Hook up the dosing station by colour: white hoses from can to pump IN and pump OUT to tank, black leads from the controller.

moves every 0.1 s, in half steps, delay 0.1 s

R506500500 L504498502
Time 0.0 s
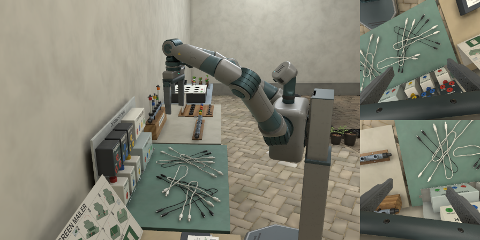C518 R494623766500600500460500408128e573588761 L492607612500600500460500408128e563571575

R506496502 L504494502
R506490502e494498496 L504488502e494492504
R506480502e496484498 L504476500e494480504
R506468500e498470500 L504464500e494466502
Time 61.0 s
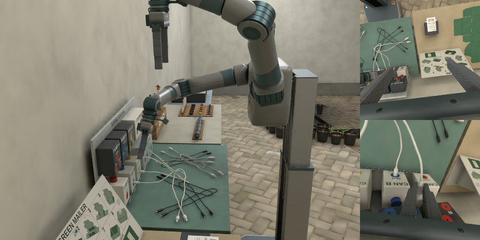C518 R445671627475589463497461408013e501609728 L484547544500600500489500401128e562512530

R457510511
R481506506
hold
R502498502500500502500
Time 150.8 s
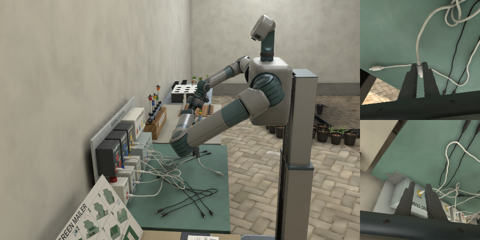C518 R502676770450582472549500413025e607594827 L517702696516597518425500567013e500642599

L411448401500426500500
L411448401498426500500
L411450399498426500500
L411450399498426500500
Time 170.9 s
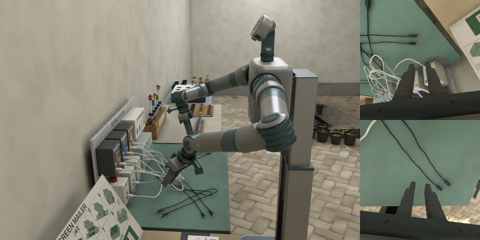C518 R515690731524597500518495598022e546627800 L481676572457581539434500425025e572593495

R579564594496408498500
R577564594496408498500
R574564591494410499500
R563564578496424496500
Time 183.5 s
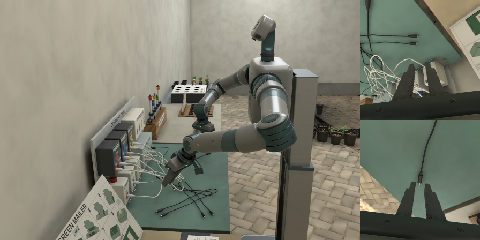C518 R540711748518597516434500575022e566628811 L481676572457581539434500425025e572593495

hold
R500522500
R500542500
R500554500
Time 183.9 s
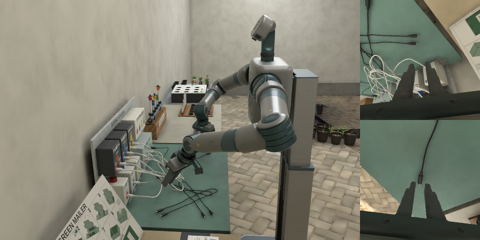C518 R540712748518597516433500574022e566628811 L481676572457581539434500425025e572593495

R500550500
R500540500500500502500
R500528500
hold
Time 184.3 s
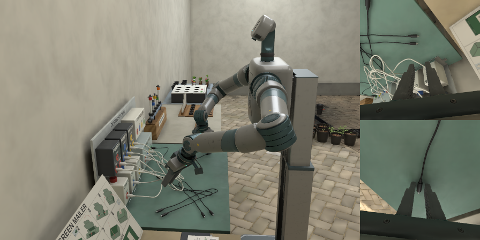C518 R540721748518597516433500574022e566632809 L481676572457581539434500425025e572593495

hold
hold
R502502500500500500478
hold
hold
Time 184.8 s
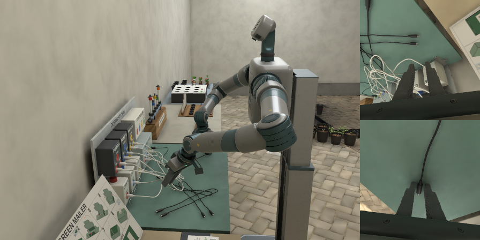C518 R540722748518597517433500574020e566633809 L481676572457581539434500425025e572593495

hold
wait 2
R498470502500504502500
R492440501500512502500
R478418498500534500500
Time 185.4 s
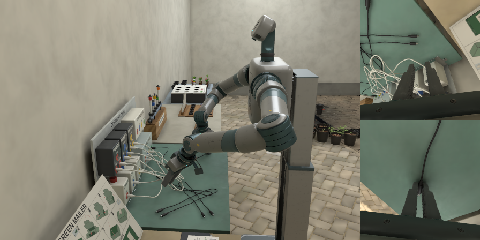C518 R539720748518597516434500575011e566632809 L481676572457581539434500425025e572593495

R463416496500560498500
R451430493500578498500
R445444492500586500500
R441454490500590500500
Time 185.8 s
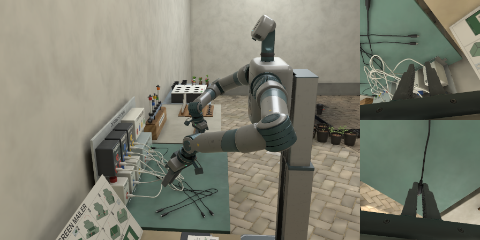C518 R533707747523597509463500593011e565627810 L481676572457581539434500425025e572593495

R441458490500590502500
R439460490500590502500
R439460490500590502500
R437460491500590500500
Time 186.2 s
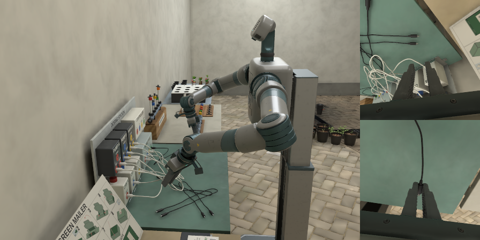C518 R523700745524597497514499599011e563625810 L481676572457581539434500425025e572593495

R437460491500590500500
R437460491500590500500
R435460493500590502500e494486503
R435460493500590502500
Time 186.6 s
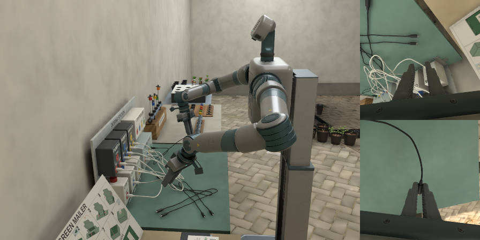C518 R512693744519597485562499578011e562624810 L481676572457581539434500425025e572593495

R435460495500592502500
R433460495500592500500
R433460495500590500500
R433460495500590500500
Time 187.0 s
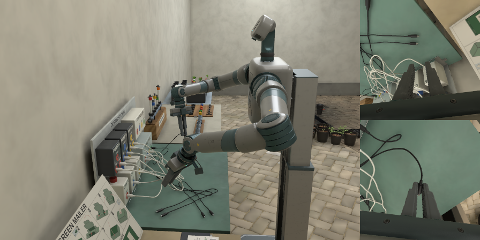C518 R500687743509597478593499536011e561622811 L481676572457581539434500425025e572593495

R433460495500590502500
R433458497500592502500
R434458499500592502500
R432458499500590502500
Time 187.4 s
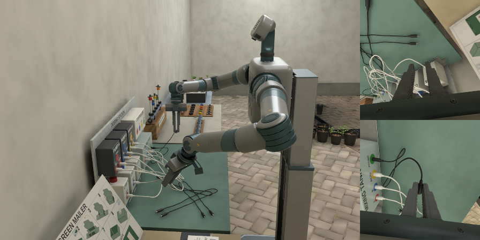C518 R489680742496597477599500484011e559622810 L481676572457581539434500425025e572593495

R432460499500590500500
R434460501500590500500
R436460501500592502500e457494476
R436460503500592502500
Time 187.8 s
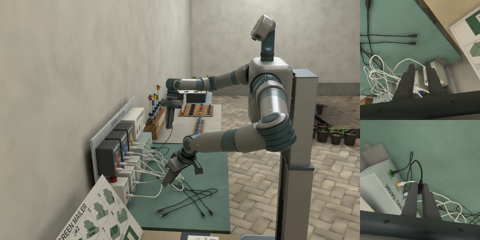C518 R477674742485597482578500437011e554622807 L481676572457581539434500425025e572593495

R436460503500592502500
R436458503500590502500
R436460503500590502500
R432464505500588502500
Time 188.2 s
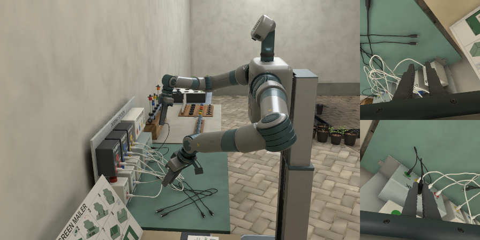C518 R466667742478597492535500406011e546621802 L481676572457581539434500425025e572593495

R430472505500584500500
R432488507500560500500
R438504507500536502500
R460510506500516502500
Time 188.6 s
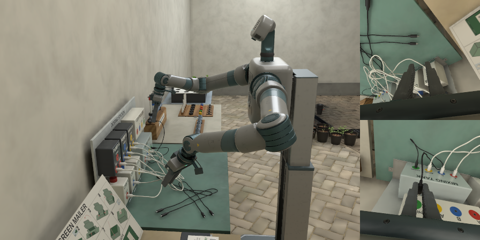C518 R454664743477597502493500400011e535620794 L481676572457581539434500425025e572592495

hold
R496500504
hold
hold
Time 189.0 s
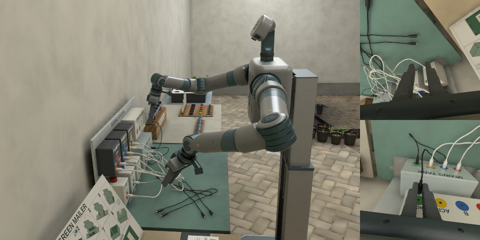C518 R450665743476597503488500401011e533621791 L481676572457581539434500425025e572592495

hold
R492498501
R484496500
R482496500
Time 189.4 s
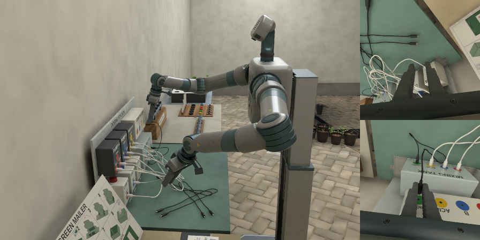C518 R449665744476597503488500401011e532621791 L481676572457581539434500425025e572592495

R484496502
R486498503
R488498503
R480500504500500504500
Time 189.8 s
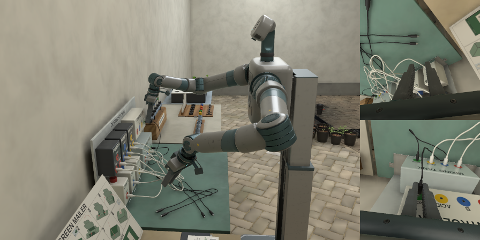C518 R446664744476597503488500401011e530620789 L481676572457581539434500425025e572592495

R470500505501500506500
R464500506501500508500
R460500506
hold
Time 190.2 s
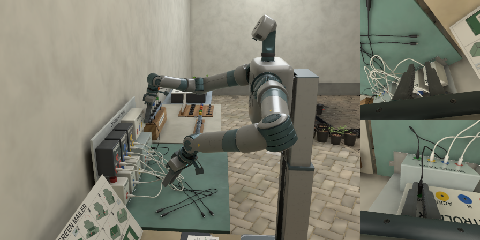C518 R445664744476597503488500401011e529620787 L482676572457581539434500425025e572593495

hold
R482500504501500506500
R494500503500500502500
R500500502
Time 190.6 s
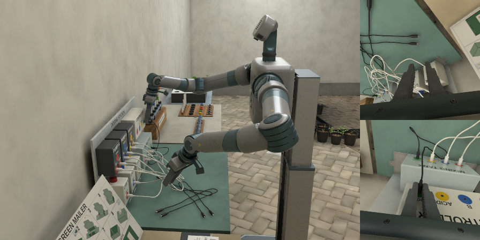C518 R445664744477597503488501401011e528620786 L482676572456581539434500425025e572593495

R504500502
hold
R502500500
hold
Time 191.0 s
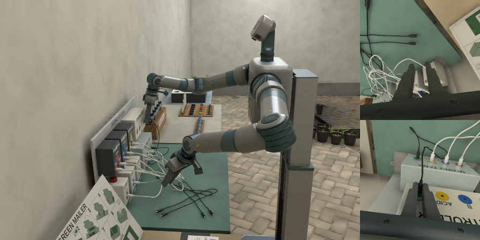C518 R445664744476597504488501401011e529620787 L481676572457581539434500425025e572593495

hold
hold
R502500500498500500510
R502500500498500500509
hold
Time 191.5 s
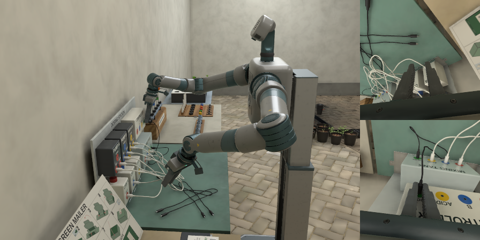C518 R444665744476597503488501401019e529620788 L481676572457581539434500425025e572593495

hold
R506494499
R523476489
R541458471e499484506
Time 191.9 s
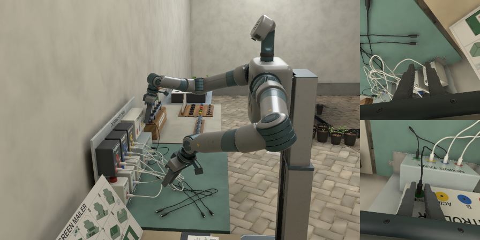C518 R445664743476597503488500401020e530620788 L481676572457581539434500425025e572592495

R560460441
R575474411500500498500
R581492391500498496500e478494478
R580504383e471480475
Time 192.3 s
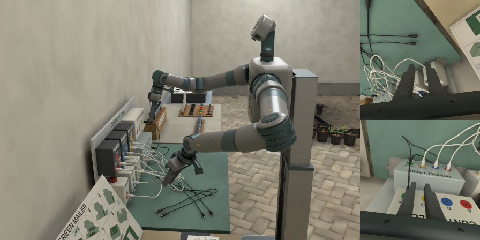C518 R455659733476597503488500401020e529619788 L481676572457581539434500425025e572592495

R580510381e464474468
R580516379500498496500e462476464
R582520379e456484450
R580524381499498494500e454482445
